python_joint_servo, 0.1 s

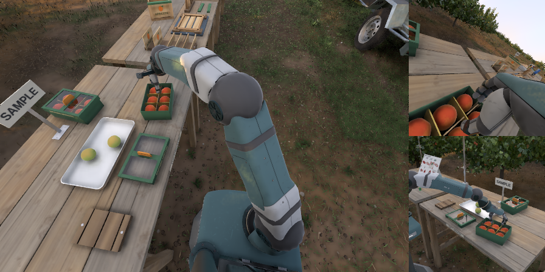R joints -45 37 73 29 12, 550 519 110, -2 16 -99, 82 57 7, 50, tips 15 12 124, 21 76 125, 4 78 125. Torso joints 476. Base. Camera 8 185 594, 53 9 -84, 17 -98 0
arm.servo_j([-0.783, 0.643, 1.269, 0.500, 0.215])
arm.gripper.move(0.050)
arm.move_thumb(0.015, 0.012, 0.124)
arm.move_index(0.021, 0.076, 0.125)
arm.move_middle(0.004, 0.078, 0.125)
torso.move(0.476)
base.move(0.000, 0.000, 0.000)

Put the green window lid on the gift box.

arm.servo_j([-0.771, 0.548, 1.450, 0.384, 0.421])
arm.gripper.move(0.033)
arm.move_thumb(0.015, 0.023, 0.124)
arm.move_index(0.021, 0.071, 0.125)
arm.move_middle(0.004, 0.068, 0.125)
